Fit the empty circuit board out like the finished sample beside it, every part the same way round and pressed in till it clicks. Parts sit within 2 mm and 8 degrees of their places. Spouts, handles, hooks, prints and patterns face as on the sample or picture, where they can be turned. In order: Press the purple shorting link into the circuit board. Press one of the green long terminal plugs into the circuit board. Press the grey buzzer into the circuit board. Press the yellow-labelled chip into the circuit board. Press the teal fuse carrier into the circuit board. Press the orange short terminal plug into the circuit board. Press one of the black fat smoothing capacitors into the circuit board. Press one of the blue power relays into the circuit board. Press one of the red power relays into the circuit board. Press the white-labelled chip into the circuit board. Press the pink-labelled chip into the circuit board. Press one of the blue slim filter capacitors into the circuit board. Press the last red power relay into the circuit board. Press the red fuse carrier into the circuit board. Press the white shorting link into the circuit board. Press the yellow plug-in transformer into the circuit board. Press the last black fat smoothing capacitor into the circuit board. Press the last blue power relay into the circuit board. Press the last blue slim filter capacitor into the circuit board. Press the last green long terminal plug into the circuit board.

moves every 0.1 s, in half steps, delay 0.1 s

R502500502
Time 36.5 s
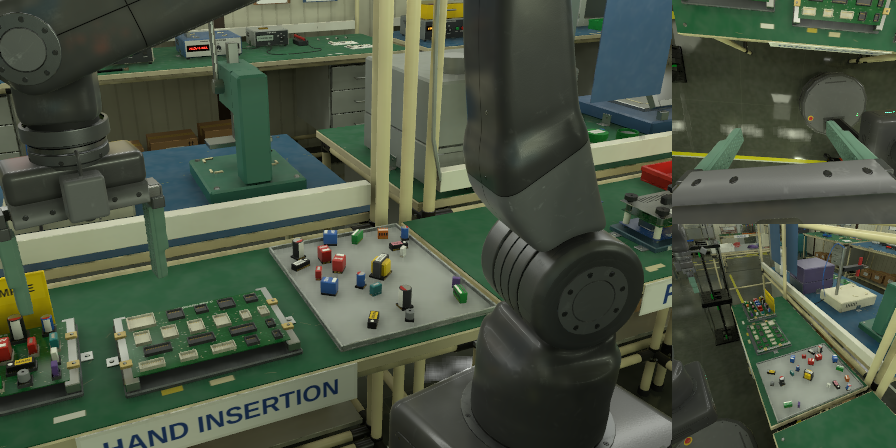C524 R446570377500600500584500555110e528469383

R507502505
R512506512500498500477
R524510527500494500500
R537514543500492500460
R551518559500490500460
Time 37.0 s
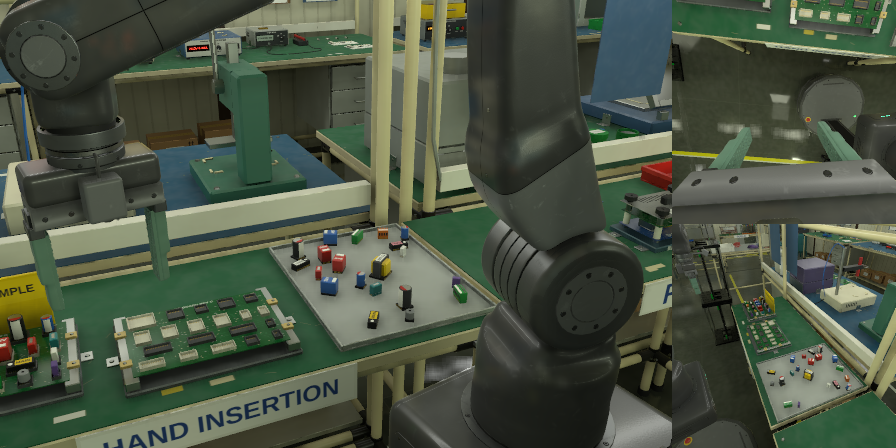C524 R450573382500600500582500558066e531468385

R563522572500488500460
R570526577500486500473
R570528579500486500500
R568532579500486500500
R568536579500486500500
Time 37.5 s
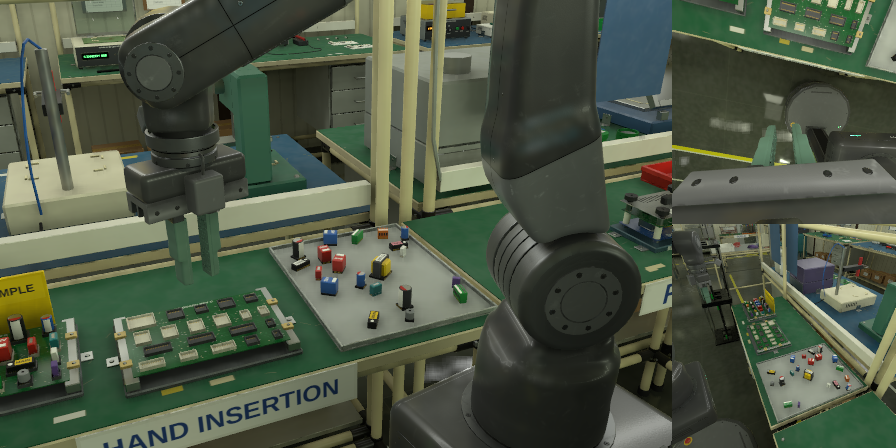C524 R468580402500600499574500567020e541466390

R570538579502486500500
R570538579502486500500
R568540579502486500500
R568544579502484500500
R568546579502484500500
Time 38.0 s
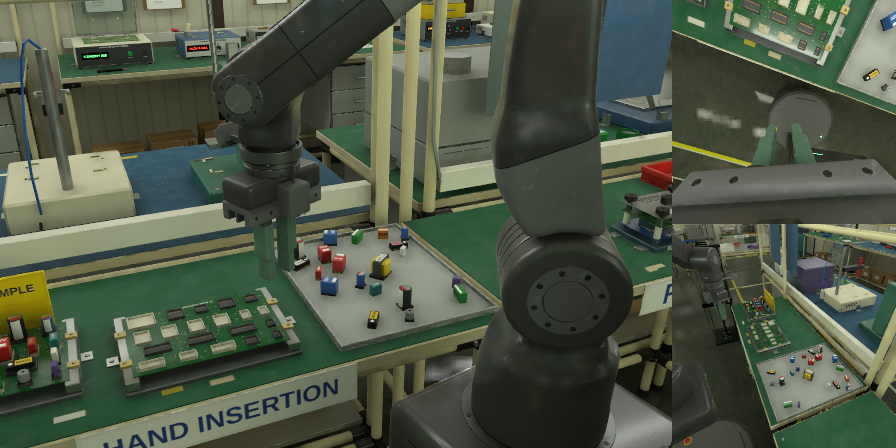C524 R487591423500600500564500577020e543465394

R568546579500486500500
R568546579500486500500
R568548579502486500500
R568548579502486500500
R568546579502486498500
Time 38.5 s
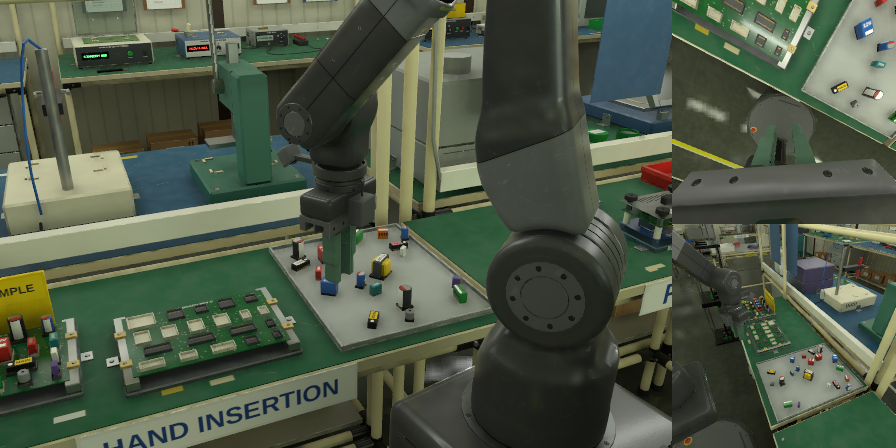C524 R505604443499600499553501585020e536467404

R570546581502486498500
R568548581502486500500
R568546581502486500500
R568544579502484498500
R568542579502484498500
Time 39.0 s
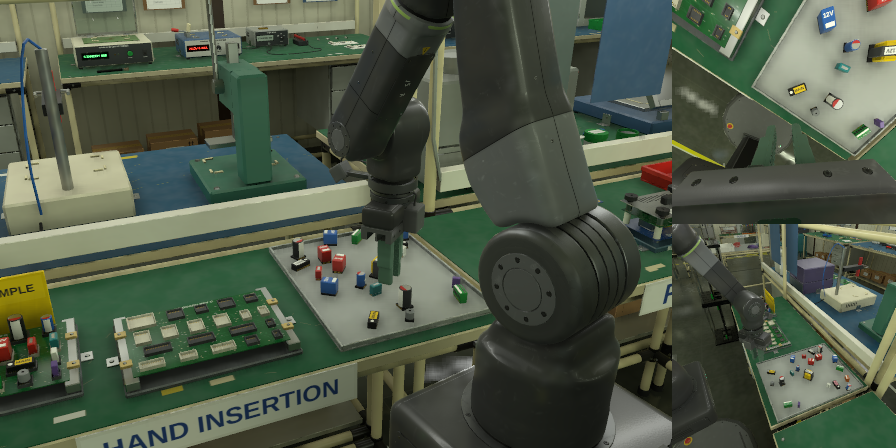C524 R524616464500600499541501591020e532473426

R568542579502486500500
R568540581502486500500
R568538581502486500500
R566534579502486500500
R564532578502486498500
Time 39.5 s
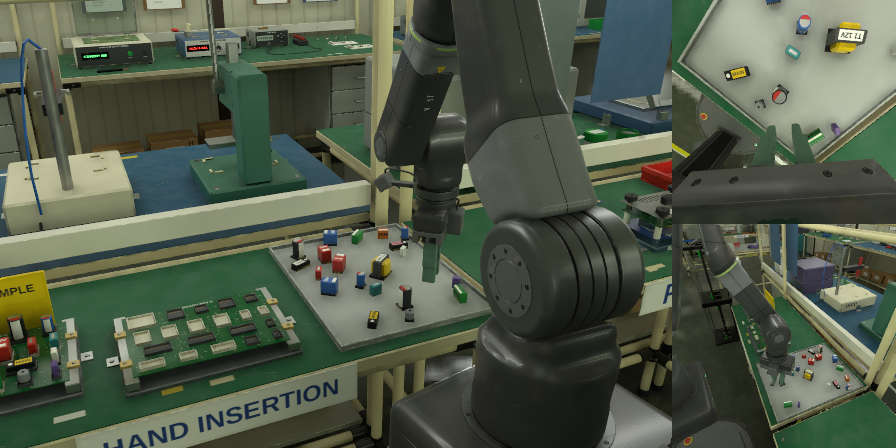C524 R542627485499600499529501596020e538483448

R558528568502488498500
R548524554502490500500
R534520538500492500500
R520516523
R510510513
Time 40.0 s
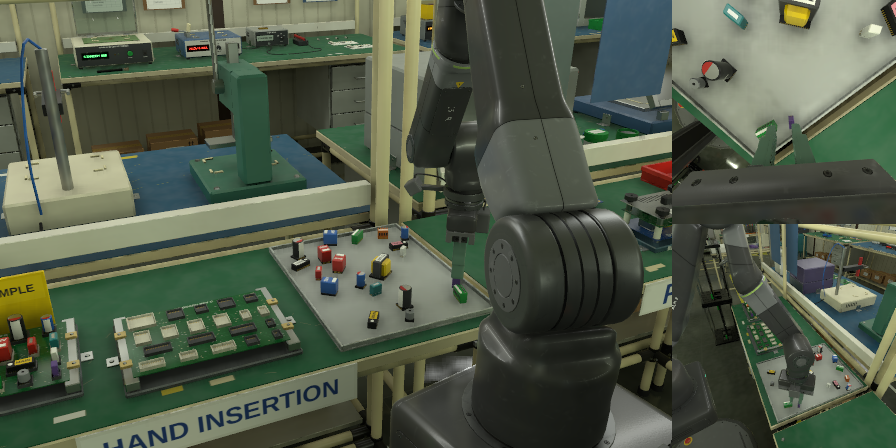C524 R554633498500600499521501598020e544490460

hold
R502498500502500500500
R500498498
hold
R496502499
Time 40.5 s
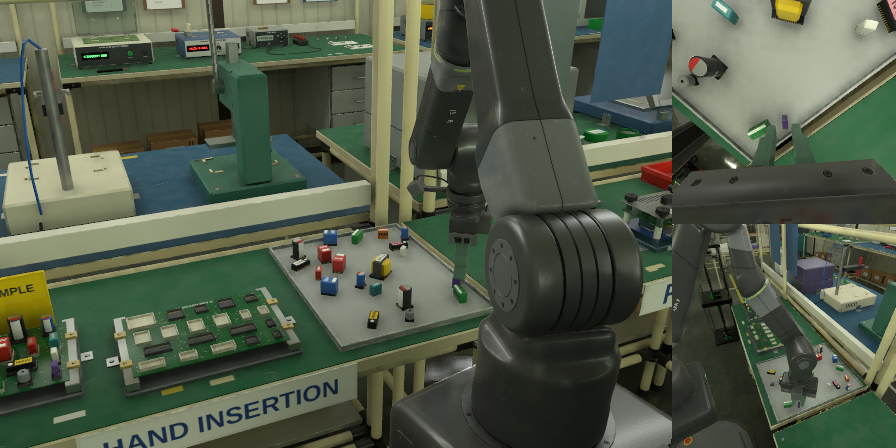C524 R554634499500600500521500598020e545491461

R492506501
R492512503
R496516501
R500516498
R500512498
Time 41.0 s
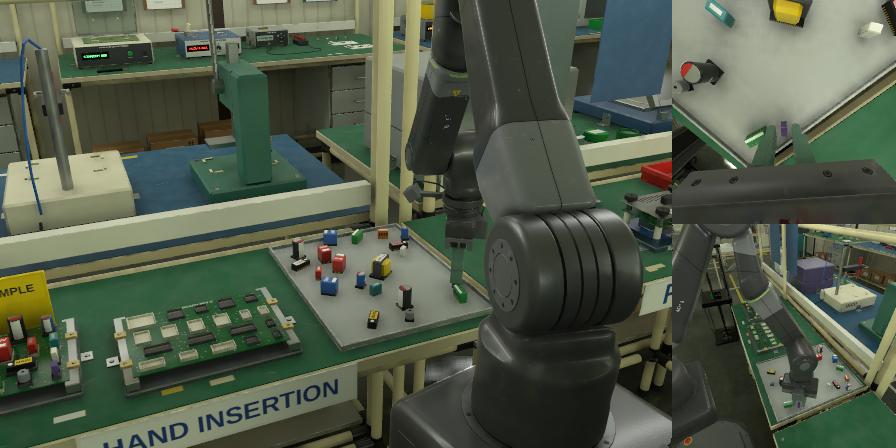C524 R553637499500600500521500598020e543493463

R500506498
hold
hold
R500498498500500500480
hold
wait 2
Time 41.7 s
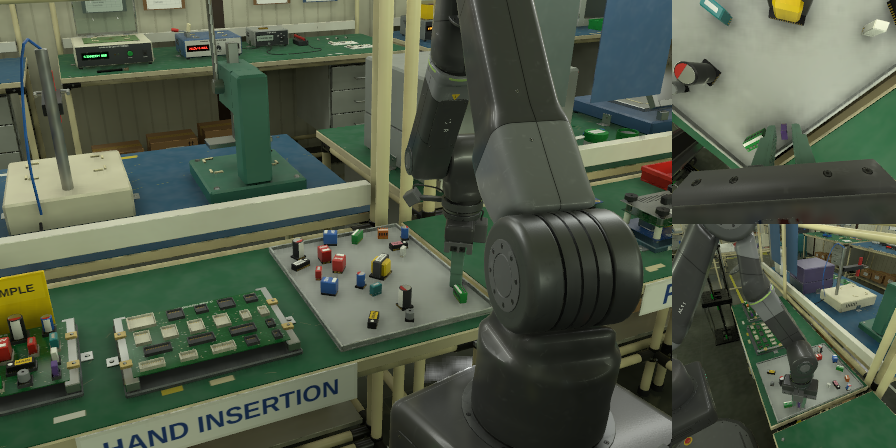C524 R553638499500600500521500598014e543494464

hold
hold
R497494496
R491480491500504500500
R480468485500508500500
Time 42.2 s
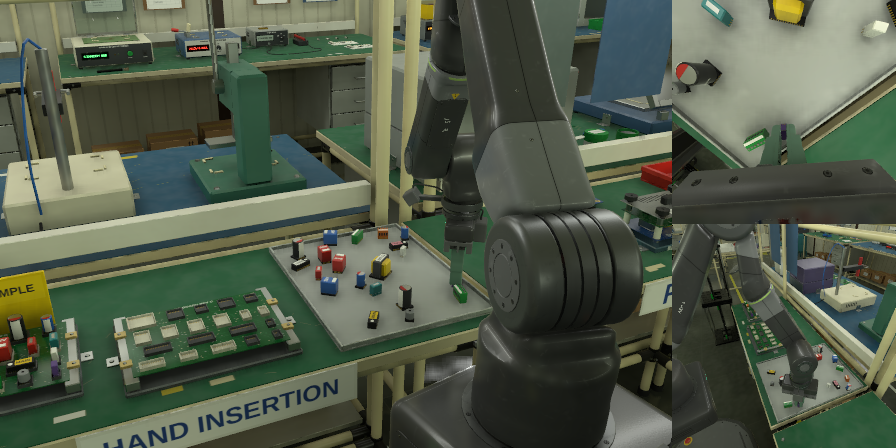C524 R552636499500600500522500598007e543493463

R460462474500514500500
R440460462500520500500
R424464450500528500500
R413468446500532500500
R409474443500534500500
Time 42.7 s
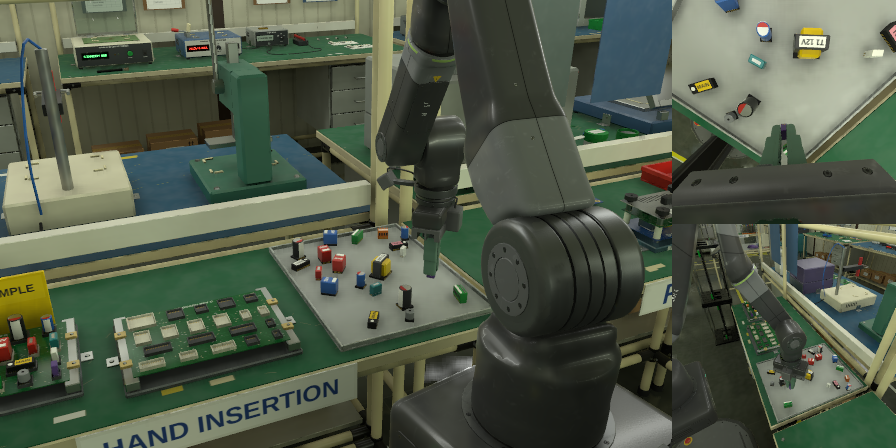C524 R535627489500600500542500591007e534485449

R409478443500534500500
R407484443500534502500
R407490443498534502500
R407496443498534502500
R409500443500532502500
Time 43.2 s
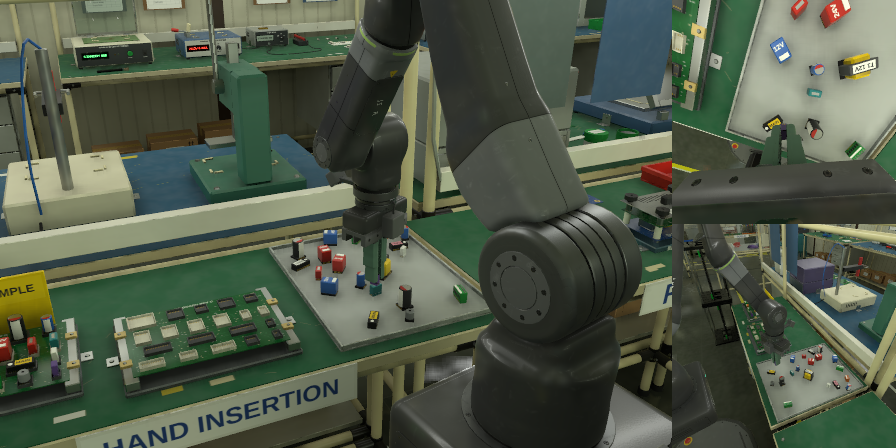C524 R510624474500600500568500573007e520481436

R409504443500532502500
R409508444500534500500
R411512446498534500500
R416514450498530502500
R429516456500526502500
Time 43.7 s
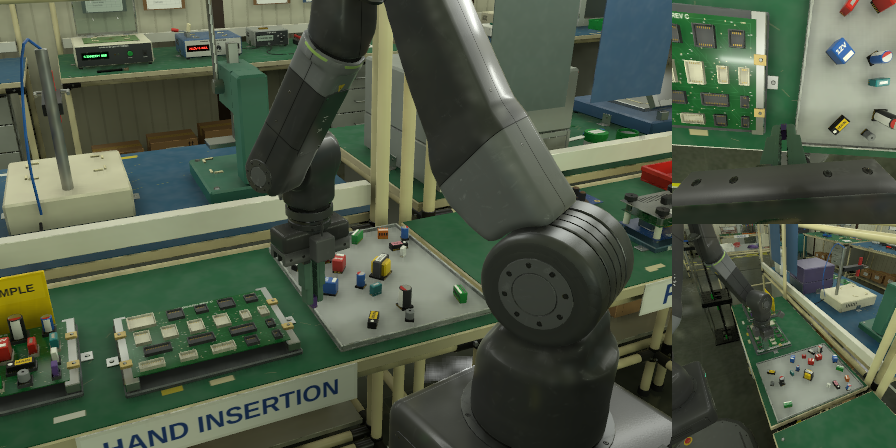C524 R486626460501600500586500550007e506484426

R444518466500522502500
R464518477500514502500
R480514487500508500500
R491508493
hold
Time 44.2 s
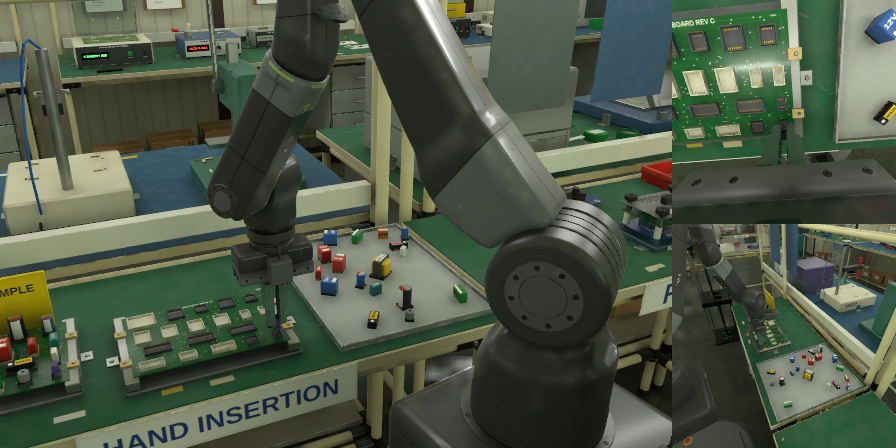C524 R477630454501600500592499540007e499487423

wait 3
R504498499
R504496499
R504496499
hold
hold
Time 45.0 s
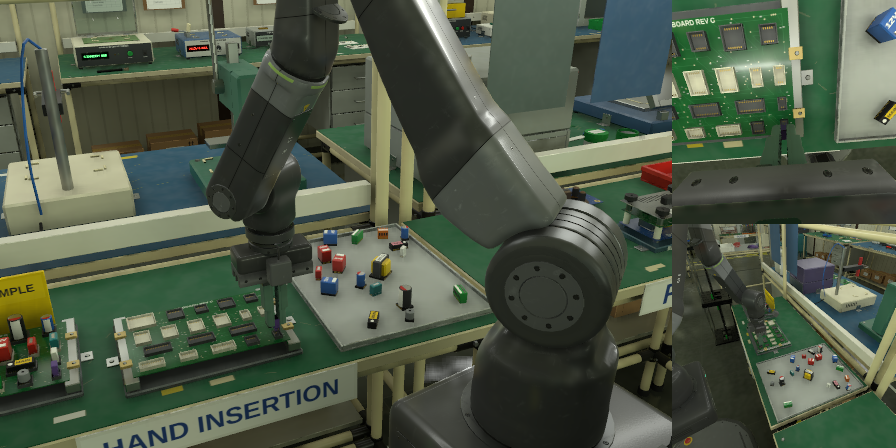C524 R477630455500600500592500540007e499487423

R502500500
R502506500
R502512500
R502514498
R502514498
R502512500
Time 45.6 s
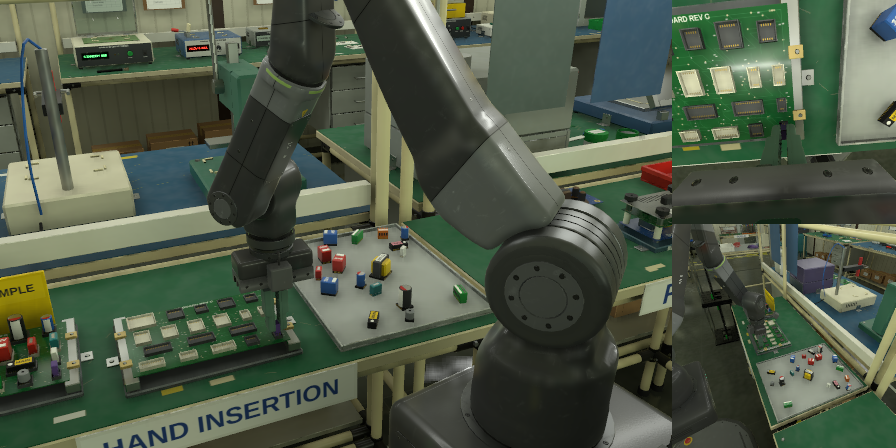C524 R477633454500600500592499540007e497489424

R502512500
R502516500
R502518500
hold
hold
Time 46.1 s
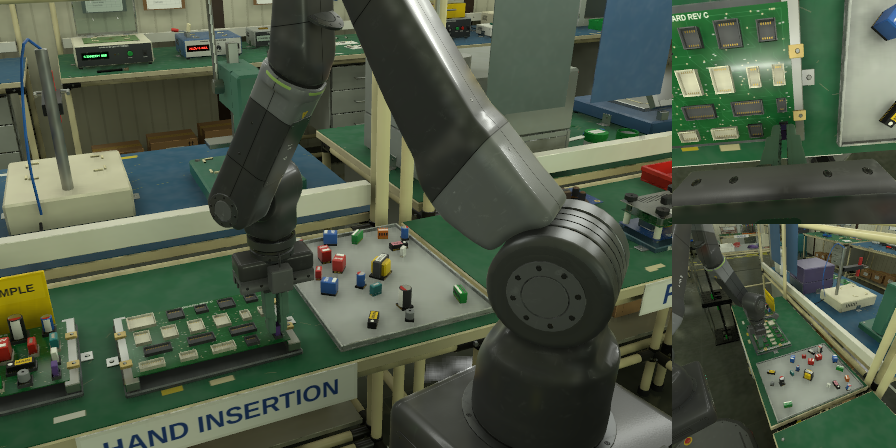C524 R477633454500600500592500540007e497489425

R502506500
R502494500
R502492500
R502492500500500502500
hold
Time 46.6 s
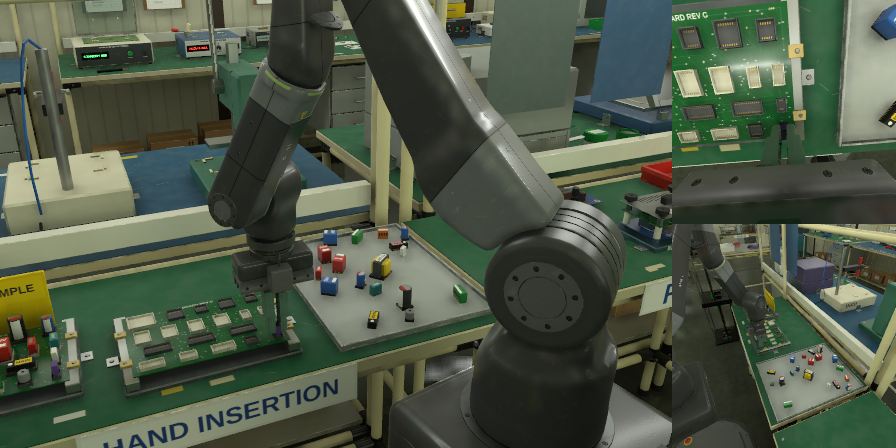C524 R477633454500600500592500540007e497489424

hold
R502492500500500500510
R502492500500500500509
hold
hold
R502498500
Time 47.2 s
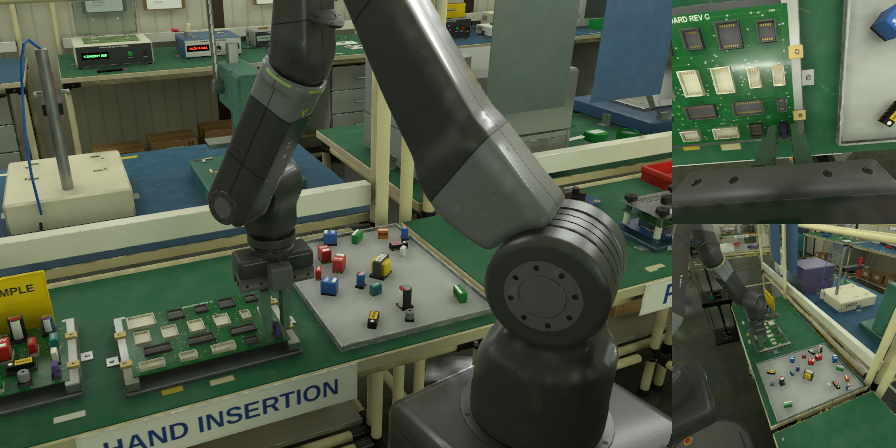C524 R477632454500600500592500540017e498488424

R504486501
R510472503
R525468508500502500500
R543472516500504500505
R563478529500504500500
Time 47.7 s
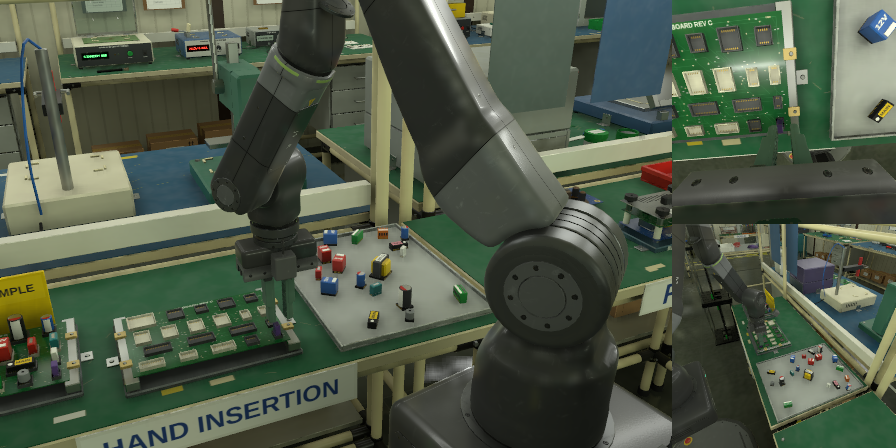C524 R481627456500600500592500539016e505484424

R582484537500506500510
R593490543500506500500
R600496546500506500500
R602500546502508500500
R602504546502508500500
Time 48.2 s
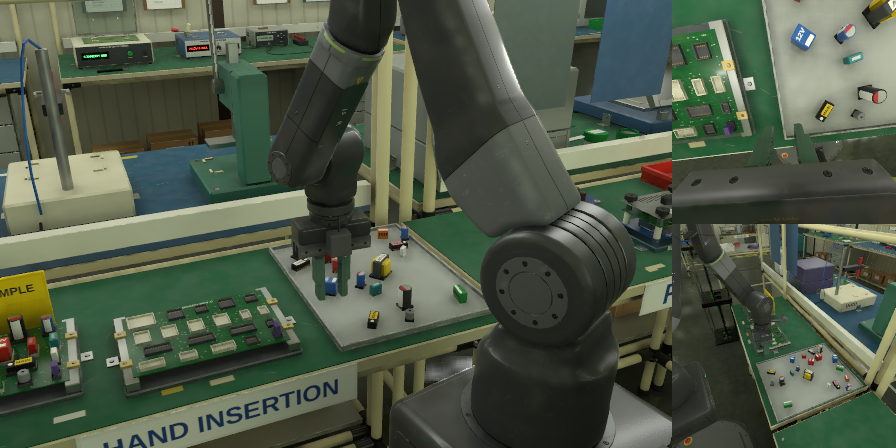C524 R504624467499600499594501534026e518480432

R600508546500506498500
R600510546500506498500
R600514546502506498500
R599516544502508498500
R597516544500508500500
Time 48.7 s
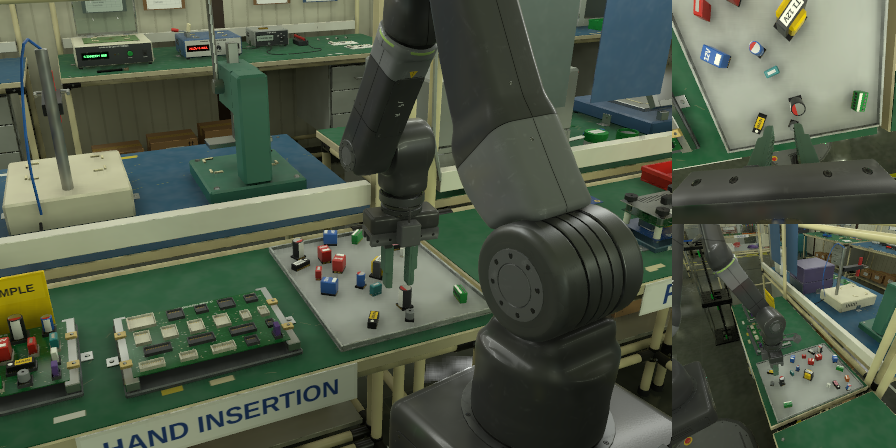C524 R530627478500600500596500528026e531483445

R593518543500506500500
R580518537502504498500
R561518530502504498500
R541516518
R526514510500502500500
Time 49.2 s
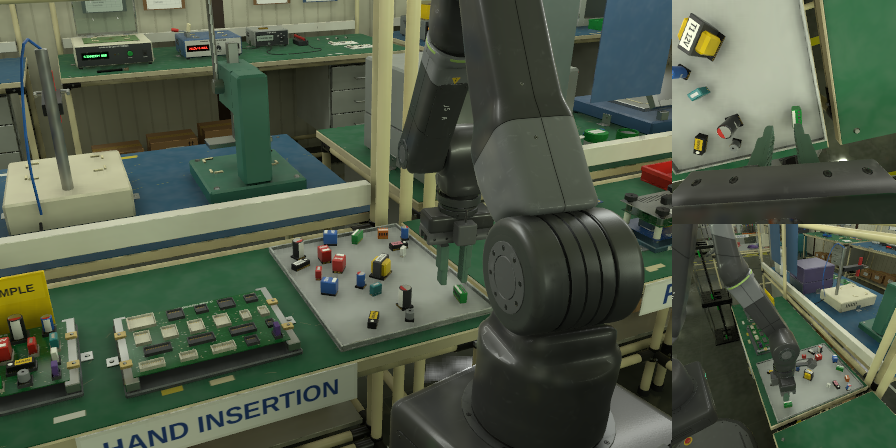C524 R551631488500600500597500523026e543487456

R510508503
hold
hold
R500498498
hold
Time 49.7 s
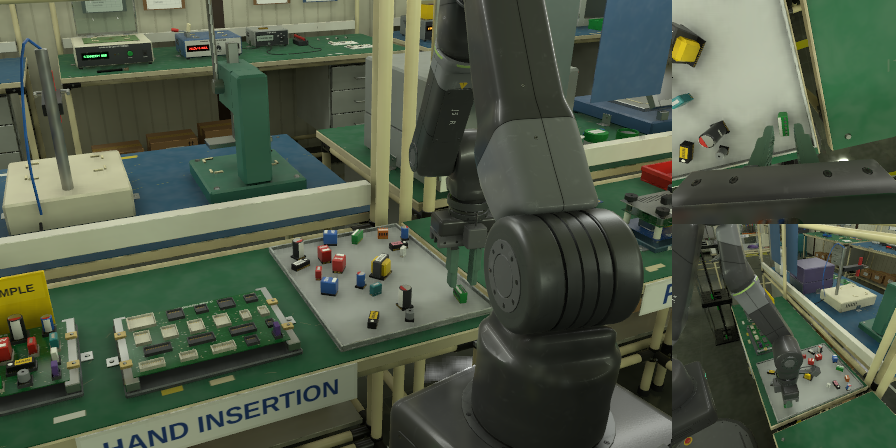C524 R554633489500600500598500522026e544488457

hold
hold
R497498496
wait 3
R500512500
R500524500
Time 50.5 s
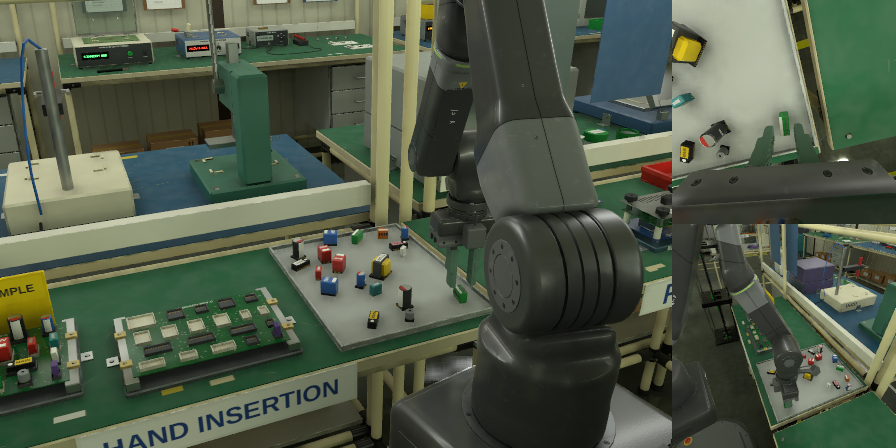C524 R553633489500600500598500522026e543489458

R500524500
R500516498
hold
R500502498
hold
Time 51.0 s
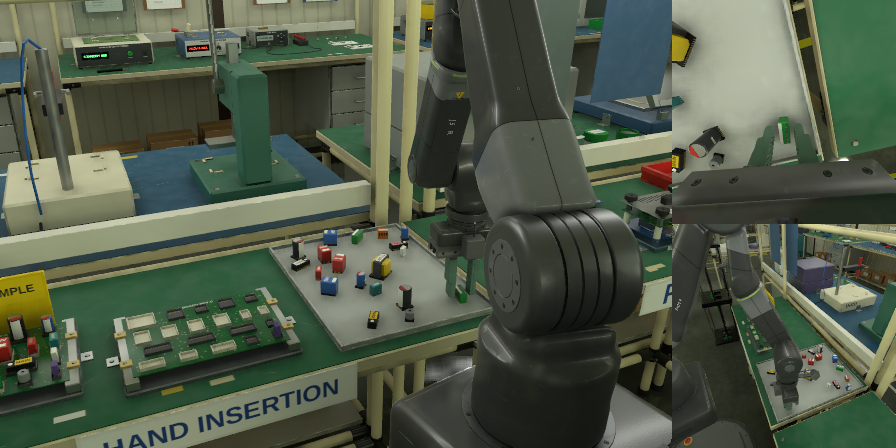C524 R553638489500600499598500522026e543492461

R500498498502500500474
R500498498
hold
hold
hold
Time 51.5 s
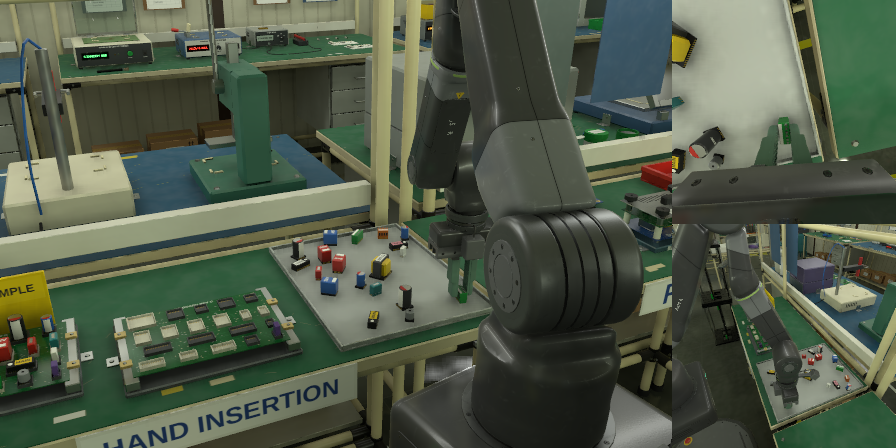C524 R553638489500600500598500522013e542492461

hold
R497492496500496500500
R489478492500488500500
R474466486500478500500
R456460478500468500500
R441458470500462500500
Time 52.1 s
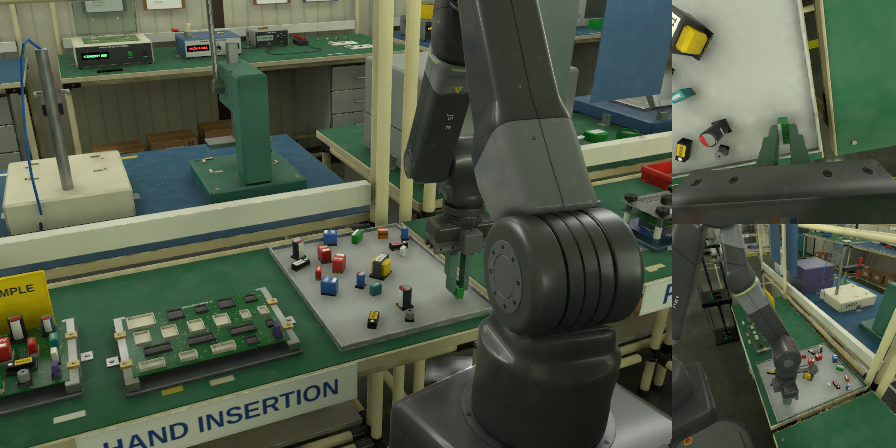C524 R549633487500600500594500533013e540487455

R426458464500460500500
R419462459500460500500
R417468459500460500500
R417474457498460500500
R417478459498460502500
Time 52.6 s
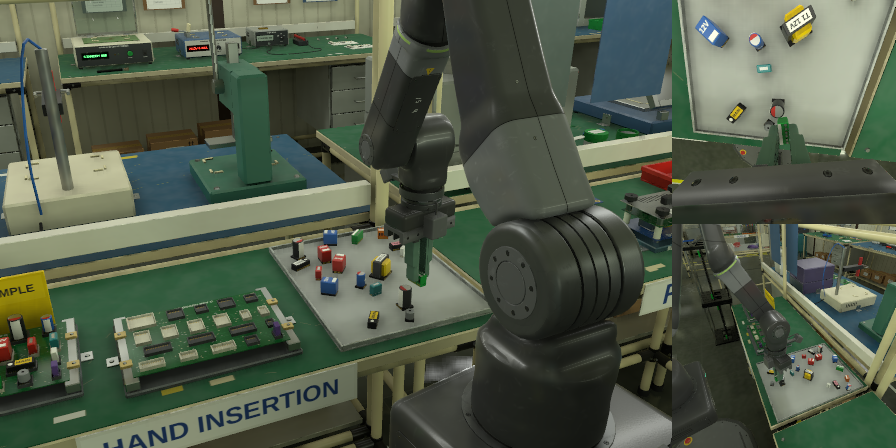C524 R529623478501600500576499565013e529480439

R417482459500460502500
R417488459500462502500
R417494459500462500500
R418496461498460500500
R417500459498460500500
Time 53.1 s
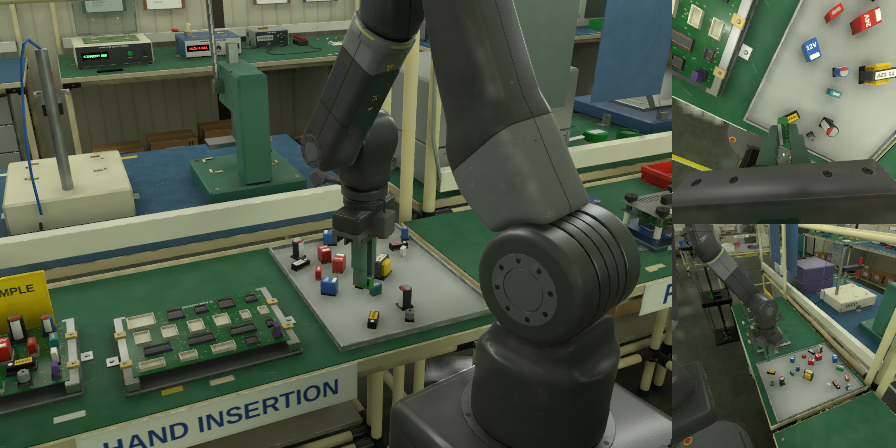C524 R509620469500600500550499586013e521478430

R419504459500460502500
R419508459500460502500
R420510461500462502500
R418512461498462502500
R417516459498460500500
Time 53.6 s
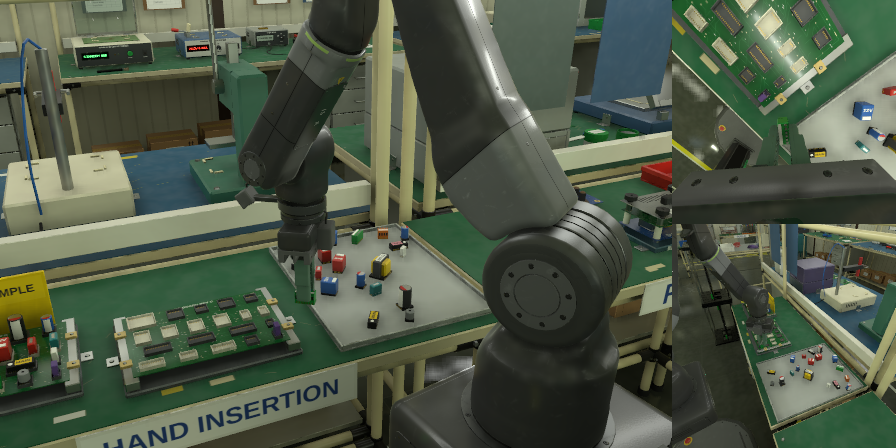C524 R484622458500600500512500599013e507482422

R420516461500460500500
R422518463500460502500
R430518466500462502500
R443518472500462500500
R461518479500466500500
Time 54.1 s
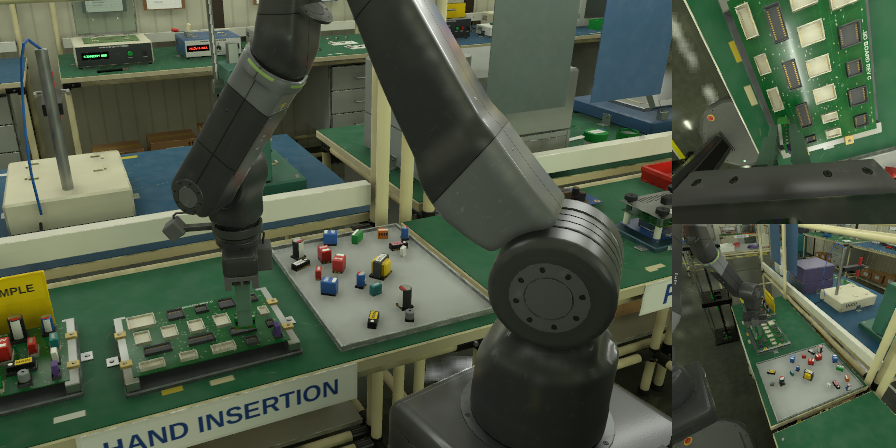C524 R463627448500600500475500597013e494488416

R476516487498476502500
R489510494498486502500
R497502496
R502500498
hold
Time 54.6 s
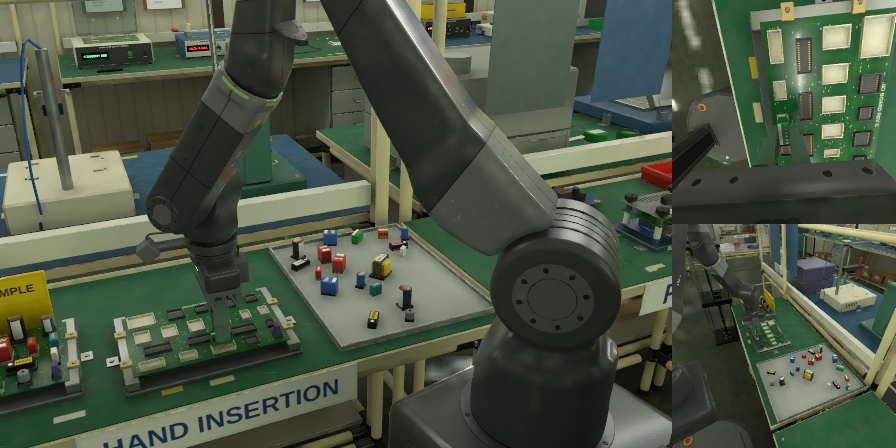C524 R458630446500600500460500592013e491490416

hold
hold
hold
R504498501
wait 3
R504504499
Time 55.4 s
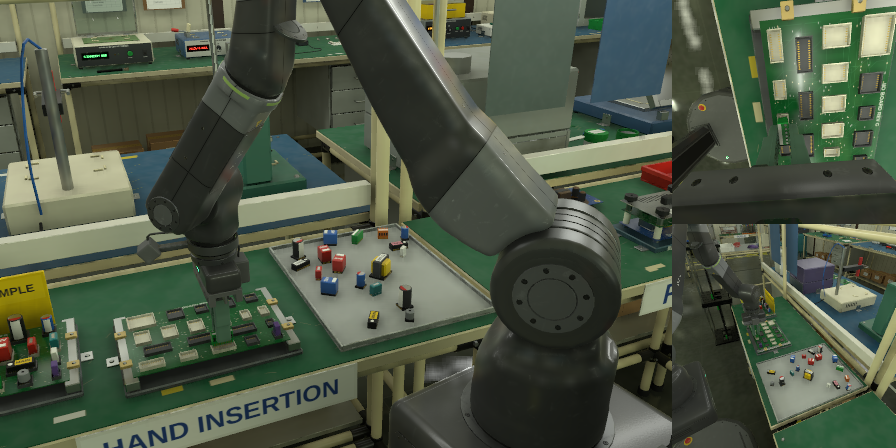C524 R458630446500600500460500592013e491490416

R504510499
R504512499
R502514500
R502516500
R502524498
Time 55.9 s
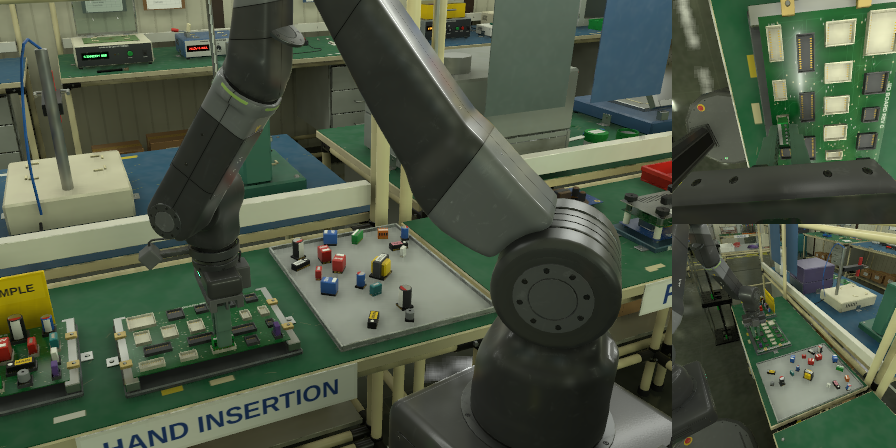C524 R458632446500600500460500592013e490492417

R502530498
R502532500
R502534500
hold
hold
R502512500
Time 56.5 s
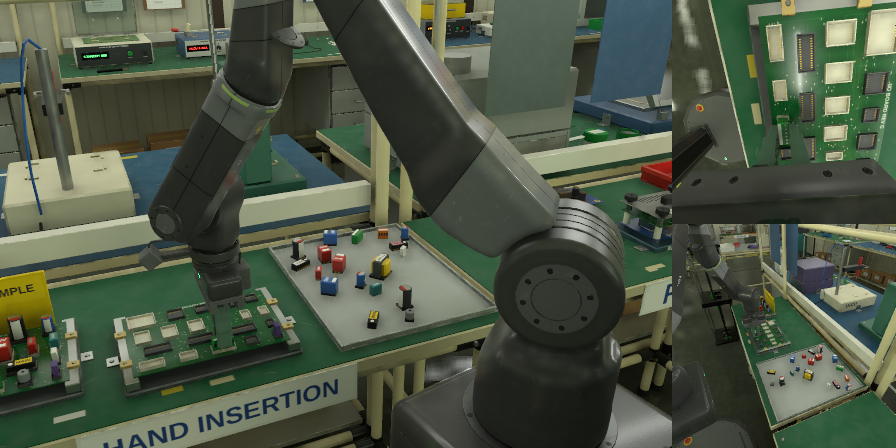C524 R458633446500600500460500592013e489492417

R502494500
R502490500
R502490500500500500500
hold
hold
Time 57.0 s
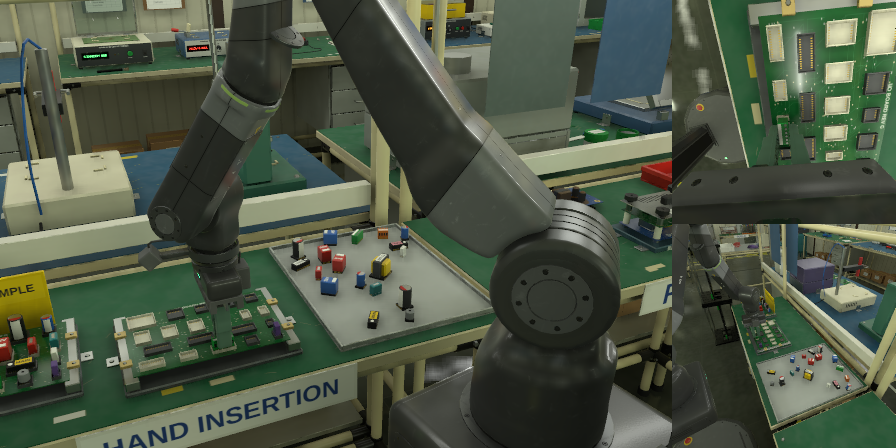C524 R458633446500600500460500592013e490492416

R502490500500500500510
hold
hold
hold
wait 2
R506500499
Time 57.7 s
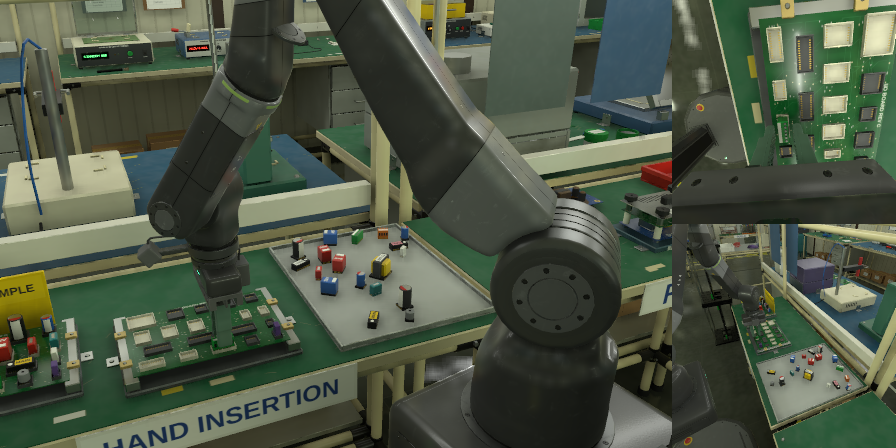C524 R458631446500600500460500592023e490491416

R512484502500502500500
R523468507500506500500
R545464516500510500500
R564470523500514500500
R584478532500518500500
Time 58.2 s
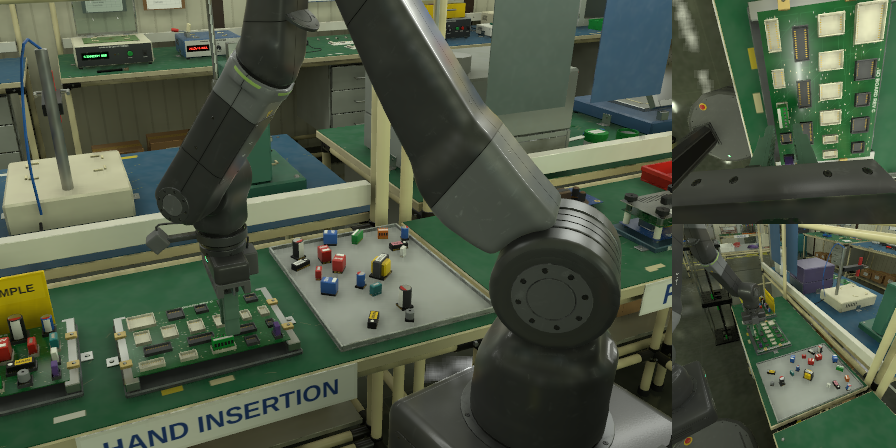C524 R465626448500600500465500594023e499485417

R596486537500520500500
R602496538500520500500
R602502538500522500500
R603508540500522500500
R603512540500522500500
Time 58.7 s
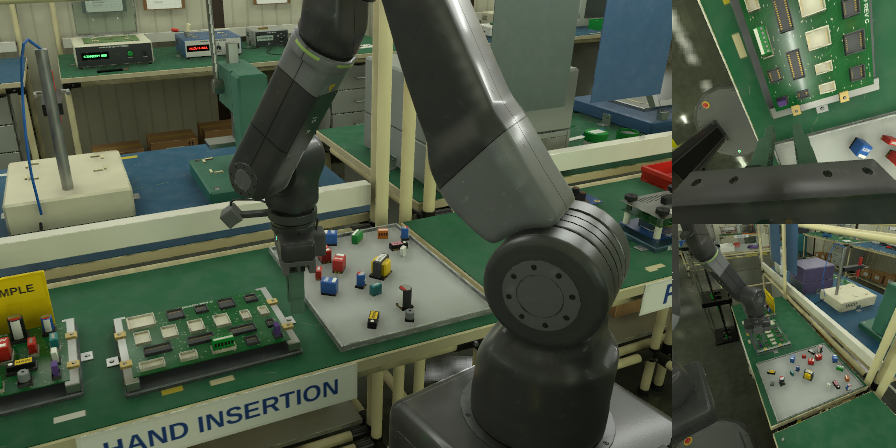C524 R490624458499600500484500599023e511481426

R602516538500522498500
R600518538500522498500
R599520538502520500500
R594522535502520500500
R581522529502518498500
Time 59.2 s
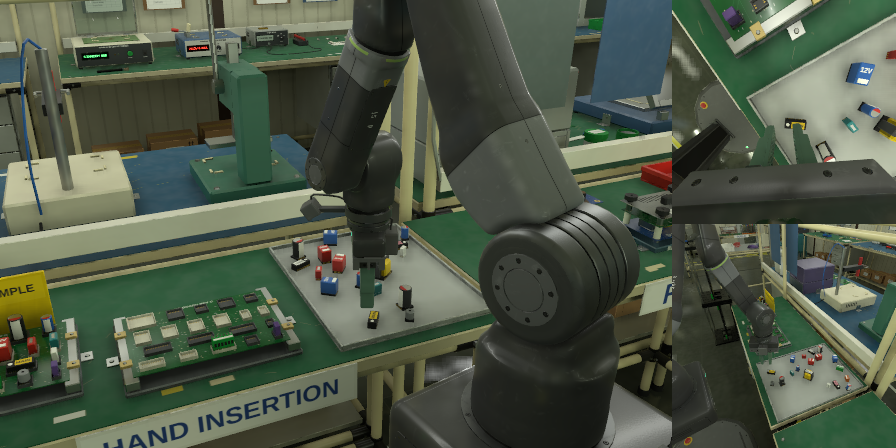C524 R517629468499600500503500600023e521483440

R564522523500514498500
R543518516500508500500
R526514510502506500500
R511506505
hold
